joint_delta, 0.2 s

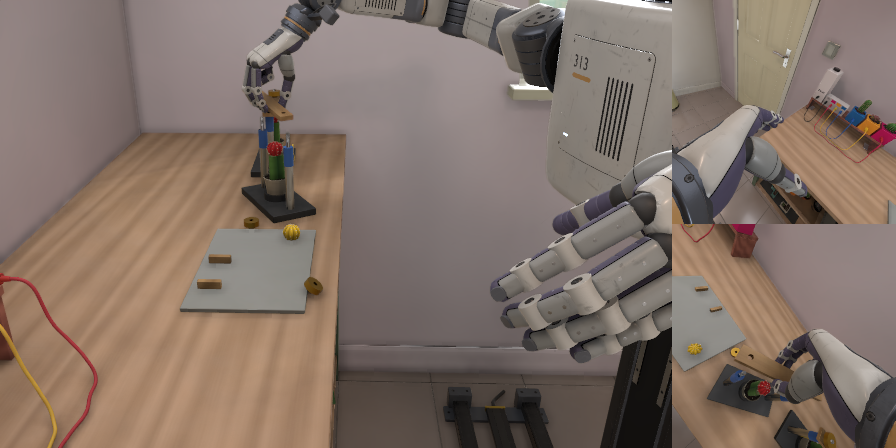R joints 65 96 -56 105 92 -62 3, 475 -503 218, 0 -2 -100, 99 13 -1, 21, tips 14 28 124, 24 62 126, 6 64 125, -10 43 56, -22 42 51. L joints 12 50 40 138 65 -98 81, 431 367 326, 53 -58 -62, -73 -68 1, 96, tips 15 12 123, 21 -106 124, 4 -106 125, -13 -107 122, -28 -104 102. Torso joints 669. Base. Camera 650 683 513, -22 -88 -42, -97 25 0

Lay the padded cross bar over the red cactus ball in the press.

R490518483488538526438485t503523493i498486496m499491496r500499501l500500500 L500500499499499501500500 B500500500
